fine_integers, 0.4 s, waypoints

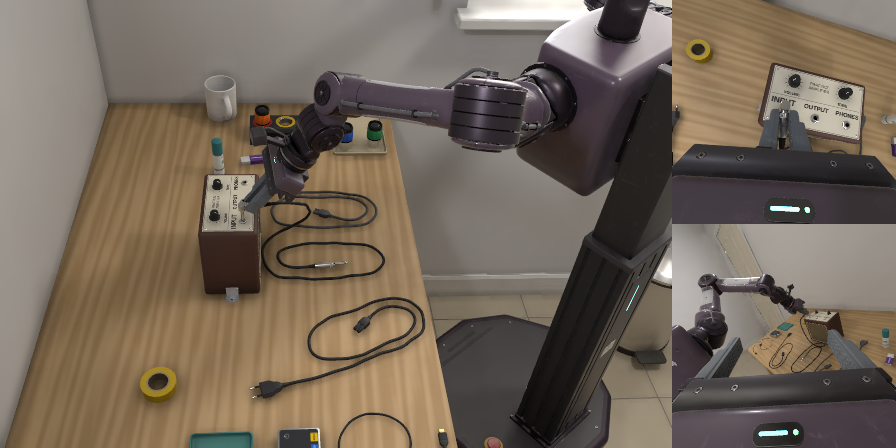R 452 28 434, -30 95 -8, 91 26 -32, 110. L 341 601 217, 35 46 -81, 86 -50 9, 11. Camera -479 1153 1085, 53 -50 -68, -65 -76 4
45154,2849,43448,-12196,-11920,-7111,11000,34051,60121,21693,-23985,-14287,-8336,1150

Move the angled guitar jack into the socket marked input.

45145,2814,43482,-12184,-11922,-7124,11000,34075,60107,20893,-24043,-14265,-8340,41
